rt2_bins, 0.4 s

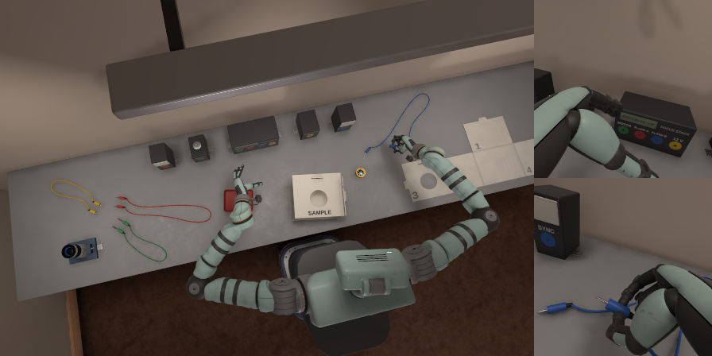R 541 -385 67, 9 50 -86, 98 -21 -2, 1, tips 14 28 90, 17 47 91, 5 38 52. L 524 253 215, 45 -64 -62, -82 -57 0, 81, tips 13 10 103, 18 -89 104, 3 -89 105. Base. Camera 254 257 1510, 19 -5 -98, -23 -97 0

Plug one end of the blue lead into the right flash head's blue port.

0 134 103 130 125 131 70 255 128 128 128 128 128 128 128 128 128 128 128 128 128 128 128 0 128 128 128 128 128 128 128 128 128 128 128 128
